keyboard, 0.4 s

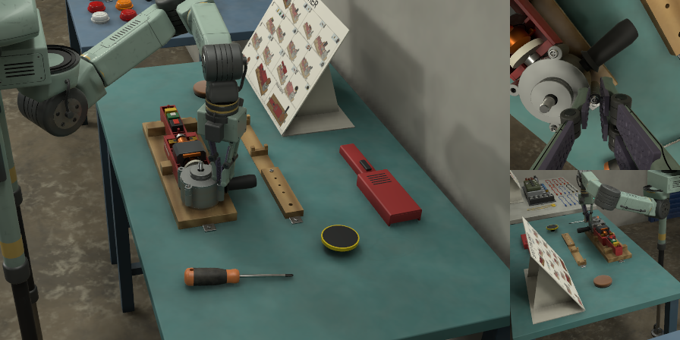R -41 872 1310, 0 100 0, 93 0 -37, 11. Base. Camera 974, 2 55 83, 100 -3 0

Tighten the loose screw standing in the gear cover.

> d3 s3 e43 x11
